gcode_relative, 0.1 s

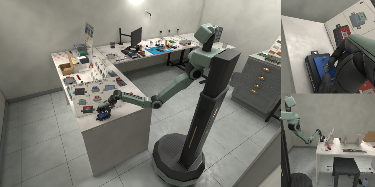R 546 565 31, 0 5 -100, 85 53 2, 12, tips 22 34 129, 23 78 131, 8 52 89, -13 48 80. Base. Camera -397 1086 1019, 56 -59 -58, -70 -71 4

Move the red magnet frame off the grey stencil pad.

G91 G1 X-0.1 Y0.0 Z1.6 A0.0 B0.0 C0.0 S11.8
